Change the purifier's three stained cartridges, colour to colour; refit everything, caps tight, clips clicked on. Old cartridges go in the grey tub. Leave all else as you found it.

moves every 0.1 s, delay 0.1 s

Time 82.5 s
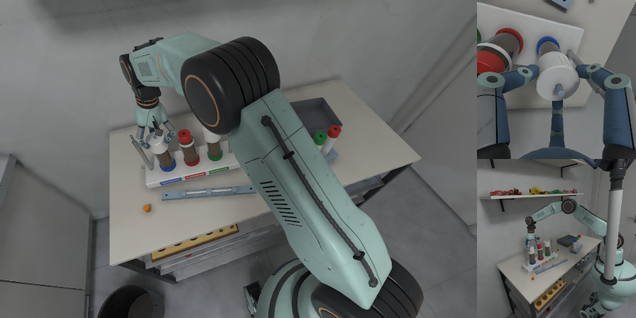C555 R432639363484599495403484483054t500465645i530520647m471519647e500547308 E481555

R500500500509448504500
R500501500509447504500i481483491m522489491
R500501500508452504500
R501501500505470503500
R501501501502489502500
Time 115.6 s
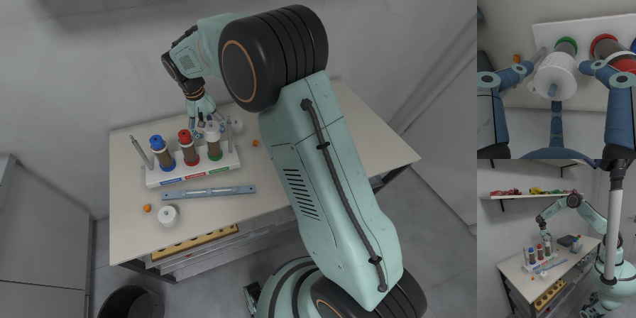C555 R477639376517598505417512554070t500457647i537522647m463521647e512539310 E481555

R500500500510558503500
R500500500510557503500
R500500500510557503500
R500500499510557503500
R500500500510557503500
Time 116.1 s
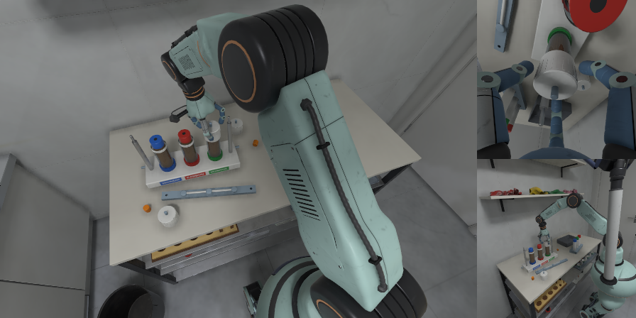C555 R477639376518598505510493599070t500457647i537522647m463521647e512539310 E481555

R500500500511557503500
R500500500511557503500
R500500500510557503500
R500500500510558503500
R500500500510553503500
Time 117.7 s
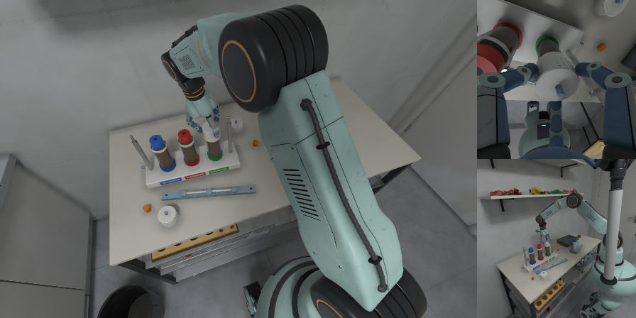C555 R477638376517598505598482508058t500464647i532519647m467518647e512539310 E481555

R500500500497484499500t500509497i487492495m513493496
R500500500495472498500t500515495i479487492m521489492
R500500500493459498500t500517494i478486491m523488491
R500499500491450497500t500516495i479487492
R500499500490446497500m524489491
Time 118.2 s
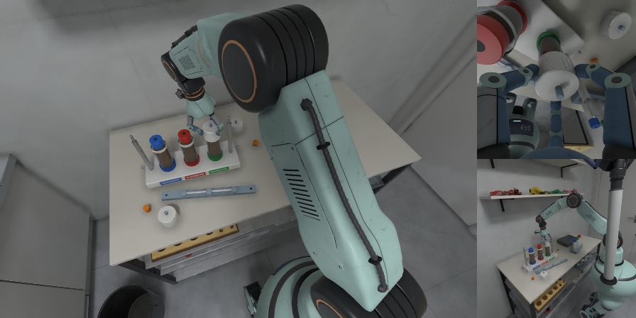C555 R477639376517598506581483557055t500465646i530518646m467517647e512539309 E481555

R500499500489445497500i481487493
R501499499489445496500i483487494m525491491
R501499499489444496500
R500499500489444496500i483488495m526492491
R500499500490445496500
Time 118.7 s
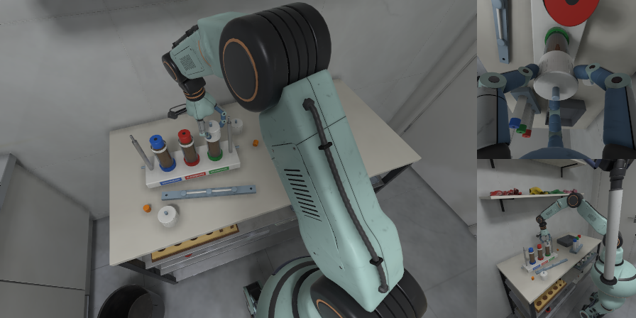C555 R477639376516599506489496599054t500465646i529517644m466516647e513538309 E481555

R500499500490445495500
R500499500490446495500
R500500500490445495500
R500500501490445495500
R500501501490445495500t500518494i481491495m525493491
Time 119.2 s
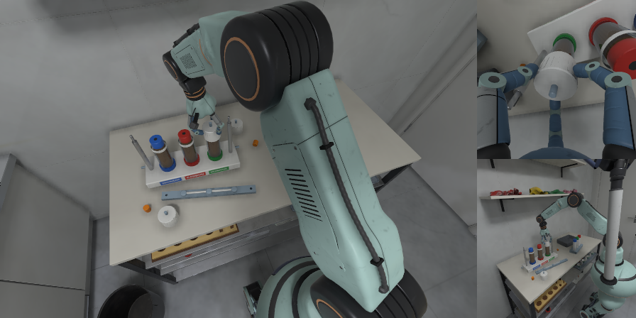C555 R477638376516599506409512539054t500464647i530516645m468516646e513538309 E481555

R499501500490445495500
R499501500490444495500i479492494m522492493
R499501500490445495500
R500501499490445495500i476492492m519492494
R500501499490445495500
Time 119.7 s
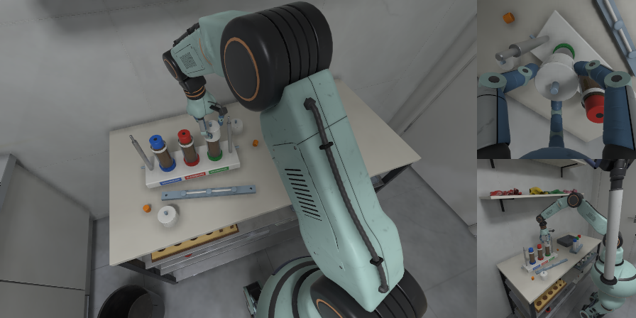C555 R477638376516599505422516439054t500464647i533516647m471517645e513538309 E481555

R500501499490445495500
R500503499490445495500i477489491m521490493
R501503499490445496500
R502502499490449496500
R502503498494468497500
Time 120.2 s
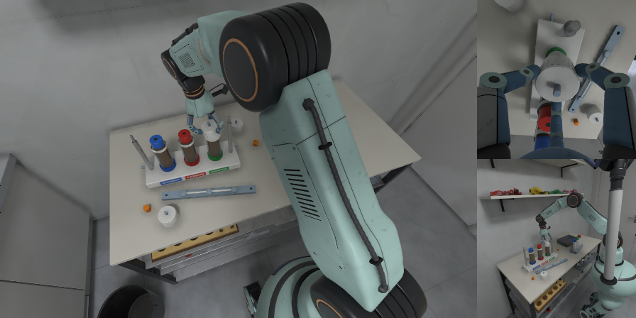C555 R477637376516599506515503401054t500467646i530518647m468517645e513538309 E481555

R502503498497488498500
hold
Rt500515495i479487491m524492493
R502502499
R502495499
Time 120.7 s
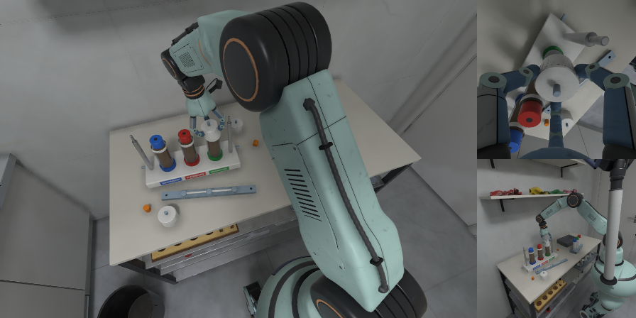C555 R477637376516599506534500406054t500466646i530518647m468517645e513538309 E481555

R503486499
R503477499
R504472498500502499500
R506476495501508500500
R513483490502515501500i477490491
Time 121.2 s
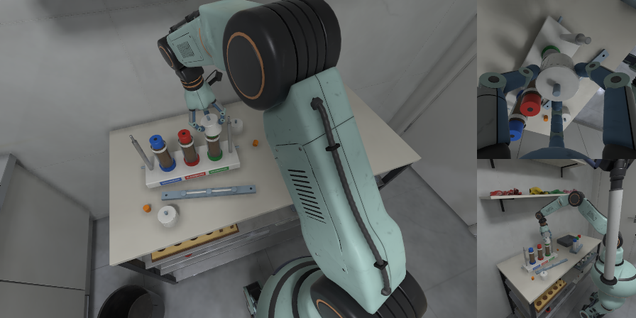C555 R477627375517598505532500405054t500466646i531517647m469518646e515534306 E481555

R526489483503527502500
R536493479504539504500
R540501481505544505500
R539508485504546504500
R537516491503546503500
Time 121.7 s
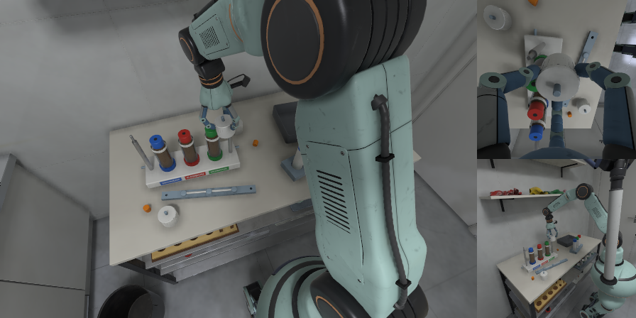C555 R494624366512599503468507405054t500467646i531518647m469519646e527523297 E481555

R535522497503547503500
R534527504503546503500
R533532509502546503500
R530538514502546503500
R529544518502546503500i476490491m522489492
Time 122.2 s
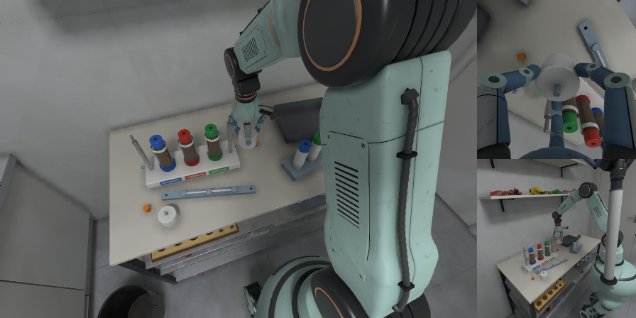C555 R513639368507600499406506466054t500467646i531518647m469519646e533526304 E481555

R526547520501541502500
R523550521500537501500
R517551518500526501500
R511549513500516501500
R506540506
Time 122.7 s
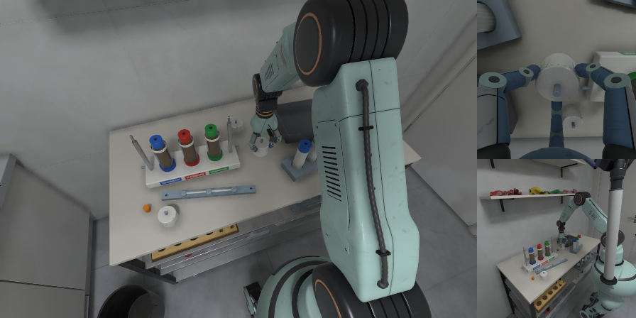C555 R525666378502600496405503530054t500467646i531519647m469518646e536542323 E481555

R502529502501502500500
R500519500
R499512500
R500506499
hold
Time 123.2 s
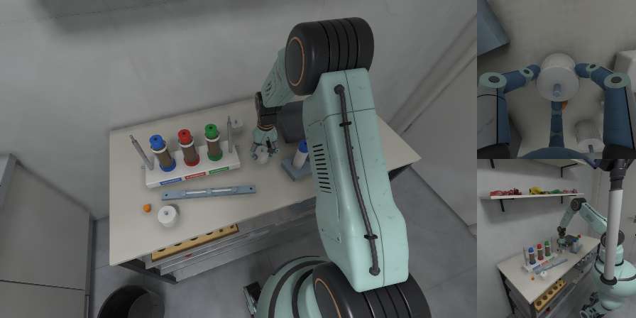C555 R526678379501600497406503534054t500467645i531519647m469519646e535548327 E481555

R500502500
hold
Rt500510497i482492494m517492495
Rt500503499i494497498m506497499
Rt500499500i501500500m499500500
Rt500497500i502501500m497501500
Rt500495500i503502500m496502500
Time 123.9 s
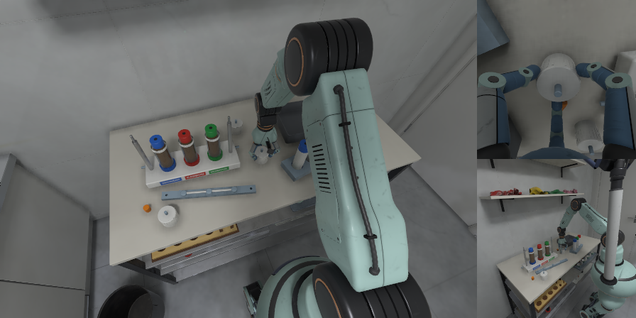C555 R526678379502600497406503534057t500466645i533520647m468519646e535548327 E481555

Rt500492501i505503500m494503501
Ri504502500m496502501
Rm498501500
Ri501500500
hold
hold
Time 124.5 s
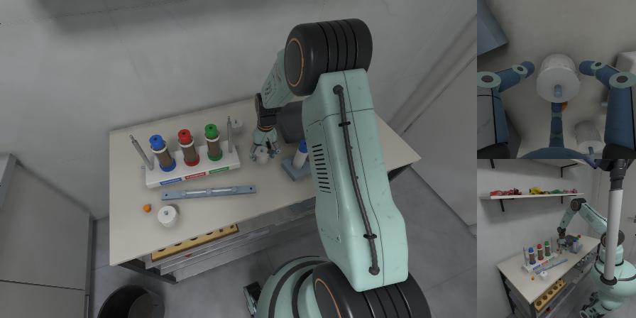C555 R526679379501600497406502534070t500458646i537522647m463522646e535548327 E481555

R500486500
R499471500
R494458500500499500500
R486450501501499501500
R476448501501499501500
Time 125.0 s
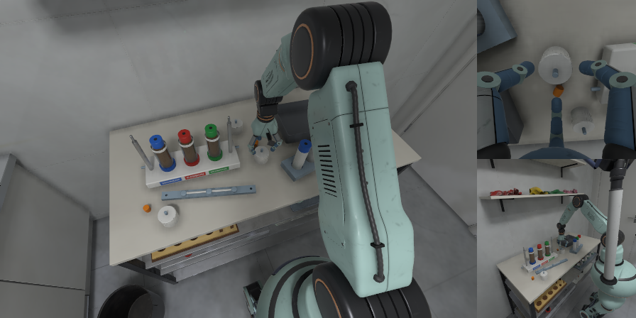C555 R523661379501600498406501533070t500458646i537522647m463522646e536538319 E481555

R467449501501499501500
R461454500501498501500
R456458499501498502500
R452464496502498502500
R449469493502498502500
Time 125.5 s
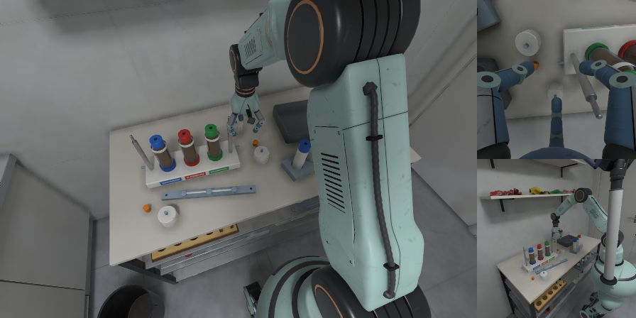C555 R501636378498600501405498530070t500458646i537522647m463522646e529530308 E481555

R445476490502498503500
R442482489502498503500
R441489487502498502500
R440494485502498502500
R440498485502498502500
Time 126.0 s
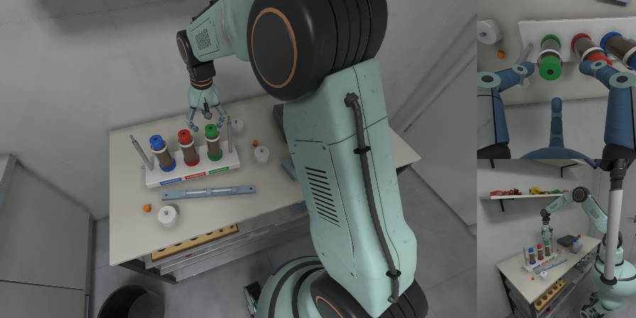C555 R469627371495600505404494526070t500458646i537522647m463522646e518530303 E481555

R440502485502498502500
R440505486502498503500
R442507486
R452508489501499502500
R464509492
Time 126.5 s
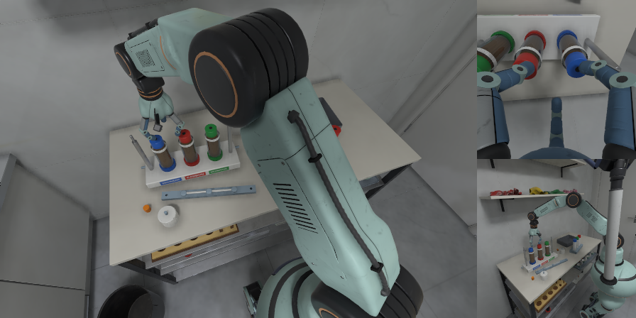C555 R438630363492599508403490523070t500458646i537522647m463522646e503539303 E481555

R481506496
R494502499
hold
hold
hold
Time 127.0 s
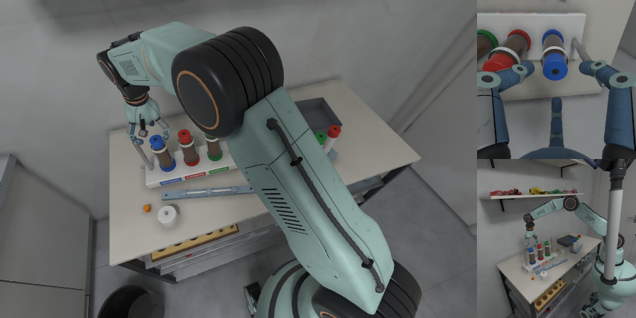C555 R432631362491599508403490523070t500458646i537522647m463522646e500542303 E481555

hold
R500511501t500504500i495497499m504497500
R500521501
R500523501t500504501i496497500
R500517500t500501500i498499500m502499500
R500510499t500507498i491495498m509495498
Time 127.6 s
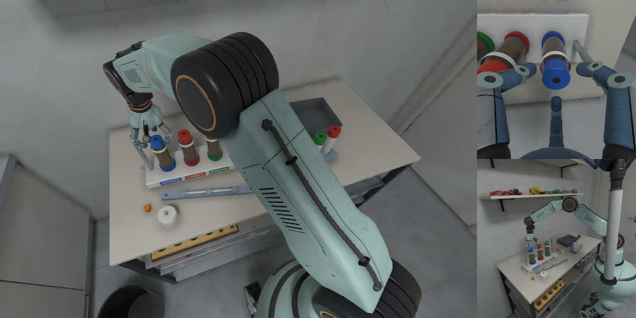C555 R432639362491599508403490523061t500462647i533519646m466519646e498545304 E481555

Rt500504499i495497499m505498499
R500500500t500510498i489493497m512494497
Rt500497501i504502501m497502501
Rt500502502i498499502m501499502
Rt500502501i499500502m500499502
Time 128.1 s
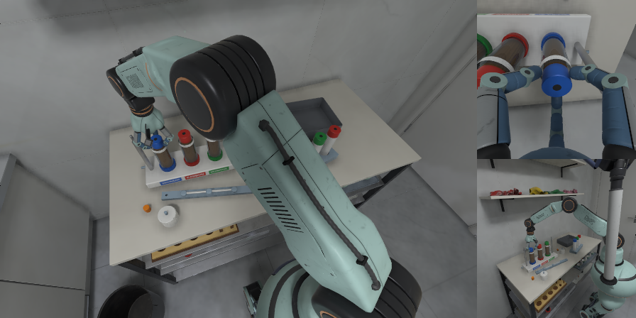C555 R432641362491599508403489523047t500467646i527515645m473516645e498545304 E481555

Rt500504501i497499501
Rt500505500i496498500m504497500
Rt500505500i496497500m504498500
Rt500506500i496497500m504498500
Rt500502499i498498499m503499499
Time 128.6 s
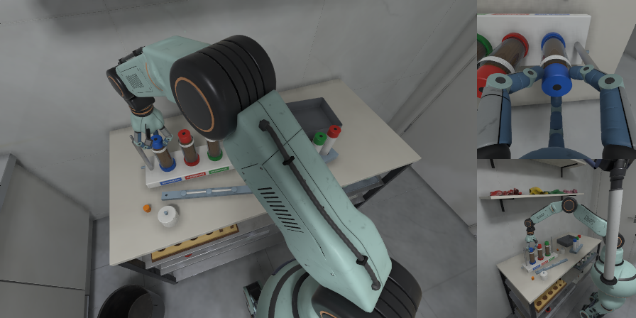C555 R432641362491599508403489523039t500473647i524514647m475514647e498545304 E481555

Rt500506498i492496497m508496497
Rt500510496i487493494m513492494
Rt500511495i485492493m514491493
Rm514492494
Rt500510496
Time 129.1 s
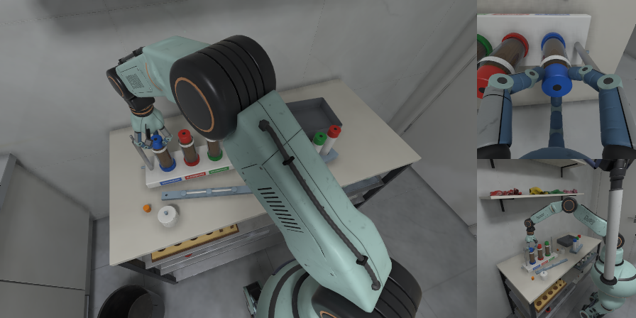C555 R432641362491599508403490523037t500474646i522513646m477513646e498545304 E481555

hold
hold
R500490500
R500479500
R500470500
R501465500
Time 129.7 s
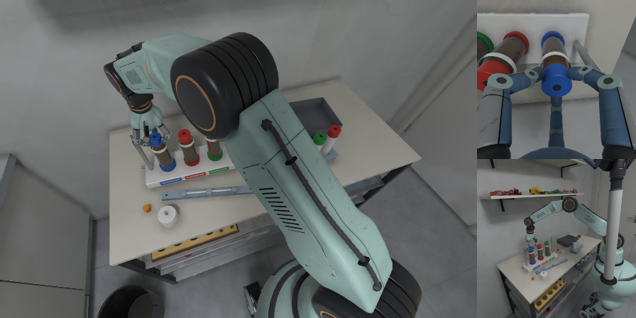C555 R432635362491599508403489523037t500474646i522513646m477513646e499543303 E481555

R500460500
R500459500
R500460500
R500461501
R502468503500501500500
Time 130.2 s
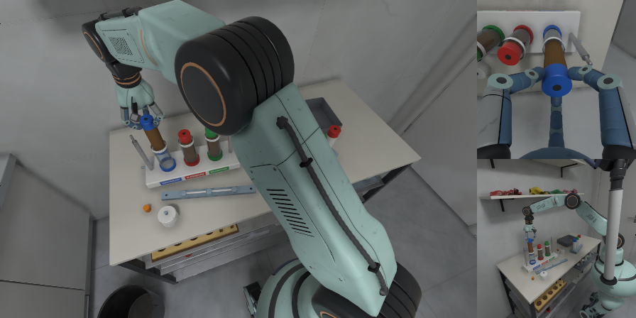C555 R432613362491599508403489523037t500474646i522513646m477513646e502538300 E481555

R505477509500502500500
R515487524500505499500
R526494538500509499500
R534500545499511500500
R540503545499511500500
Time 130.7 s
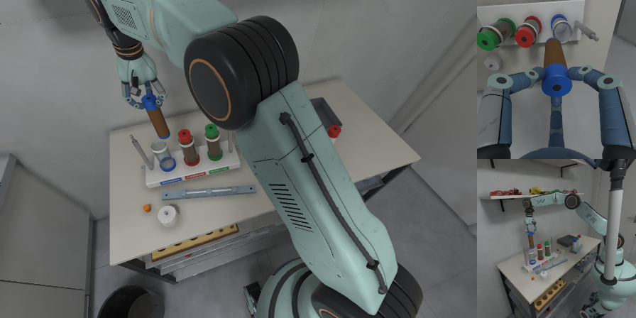C555 R441604375492599508406490533036t500474646i522513646m477513646e505542307 E481555

R545506542500511500500
R548507537501512500500
R550508533500512499500
R552509529500511499500
R554511526500511500500
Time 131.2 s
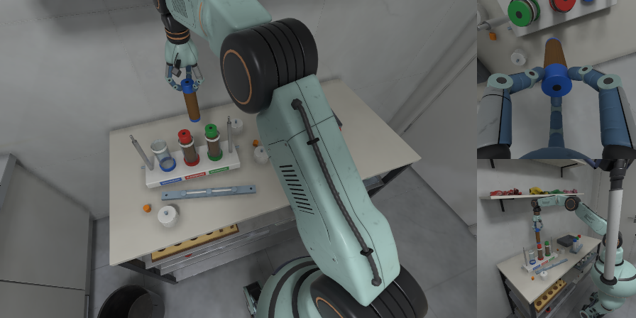C555 R466608396495599509416491553036t500474646i522513646m477513646e516545317 E481555

R556511522500512500500
R558511519500512499500
R557512516501511499500
R558513514501511499500
R558512512500511500500
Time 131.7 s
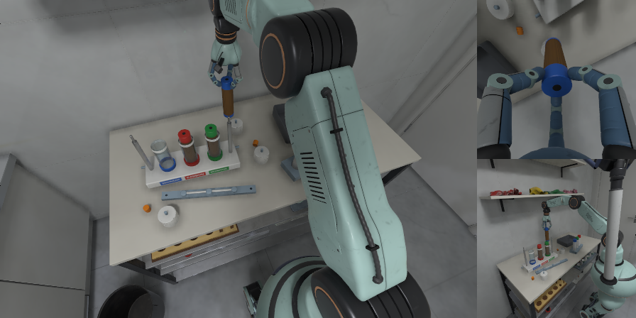C555 R498615408497599510429491570036t500474646i522513646m477513646e529542321 E481555

R558512511500510500500
R560513510500510499500
R559513509500510499500
R559513508501510499500
R559513508501510500500
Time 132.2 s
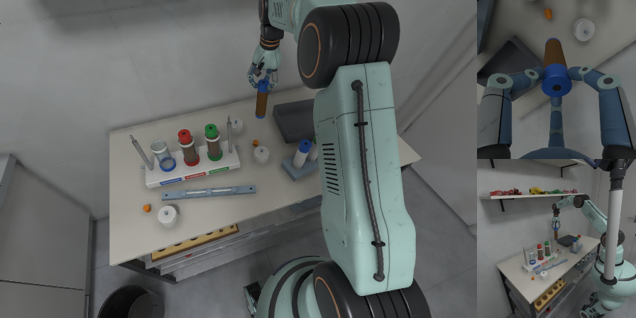C555 R530623414499599510444491582036t500474646i522513646m477513646e543542324 E481555

R559513508500509500500
R559514509500509499500
R559515510500509499500
R558514511501509500500i486494494
R558515511501509500500
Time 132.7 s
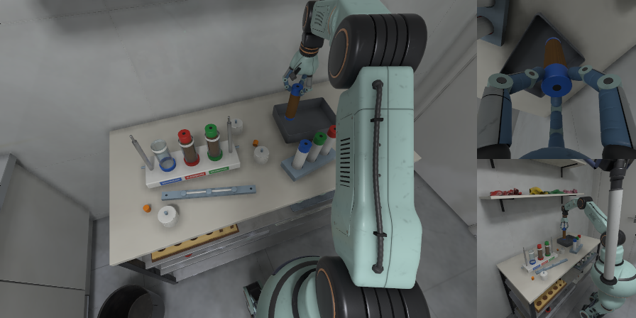C555 R563631420501599511459491591036t500474646i522513646m477513646e557549329 E481555

R558516512501509499500
R555518514501508499500
R548521514501506500500
R538524513500504500500
R521524508
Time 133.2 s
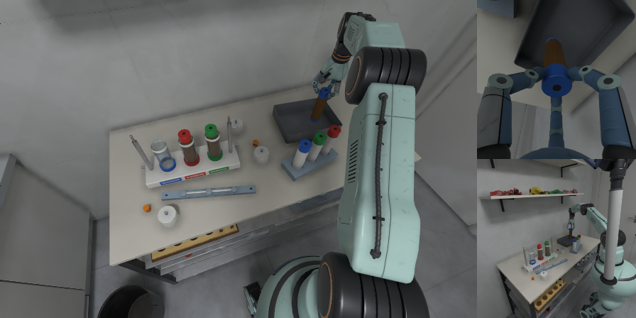C555 R592641427502599511473490596037t500474646i522513646m477513646e571569337 E481555

R507522503
R500516500
R499512499
R499506500
hold
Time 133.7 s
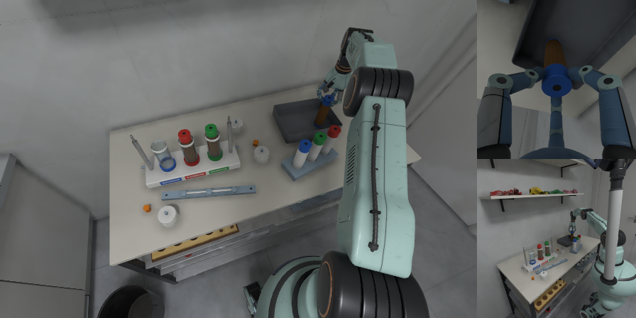C555 R596650429503599511474490596036t500474646i522513646m477513646e573574339 E481555

hold
R500503500t500505499i493496498m507496498
Rt500500501i499500500m501500500
R500503500500500500500t500498500i502501500m498501500
Rt500496500i503502500m497502500
Rt500491499i509505500m492504500
Rt500491500i509505500m492505500
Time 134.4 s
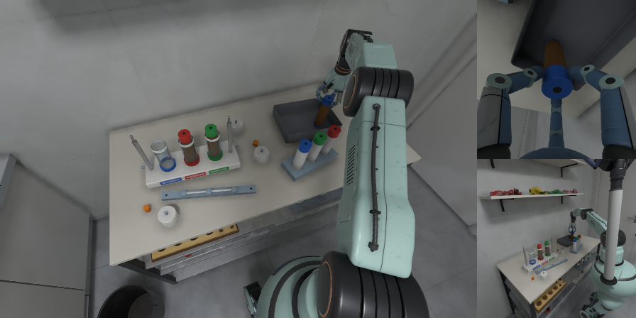C555 R596651429503599511474490596045t500469646i526516646m473515646e572574339 E481555

Rt500494500i506503500m495503500
hold
hold
hold
R500488500
R499476499
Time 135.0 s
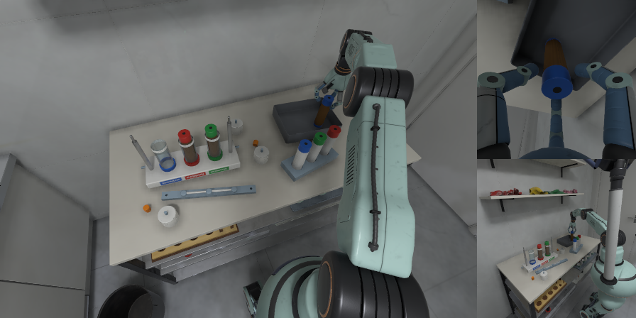C555 R595649429503599511473490596058t500463646i532519646m468518647e572573338 E481555

R496476493500499500500
R492483486499497500500
R484487473498495500500
R477489460498492500500
R473491453497491500500
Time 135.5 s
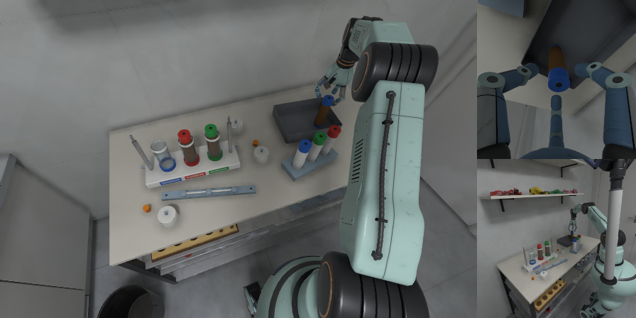C555 R589640417502599510466491594058t500463646i532519646m468518647e568552330 E481555

R472495451496490500500
R472499452496489500500
R473500452496489500500
R472500451495489500500
R472501451496489500500
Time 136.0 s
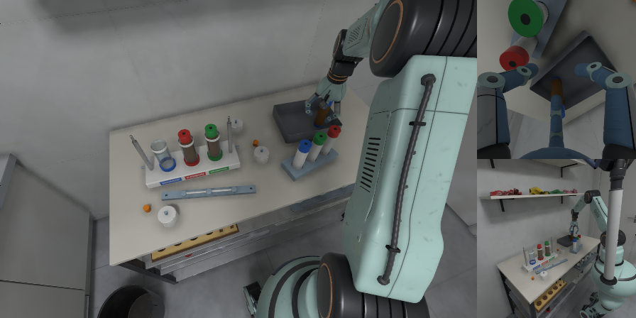C555 R574638390501600505448497585058t500463646i532519646m468518647e559531314 E481555

R472502452496490501500
R473502454496492501500
R478503462497494501500
R484503472498496501500
R491502484
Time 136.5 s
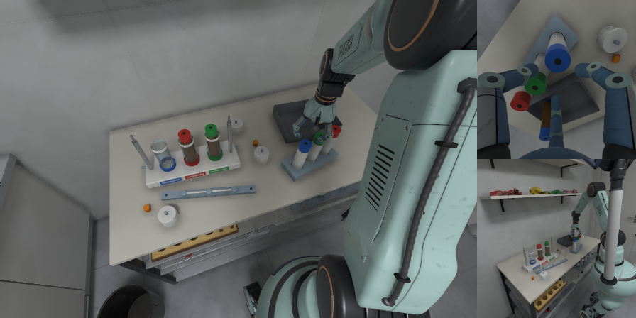C555 R561639367500600501436499577058t500463646i532519646m468518647e553521301 E481555

hold
R500501500499500500500
hold
R500502501
R500511502
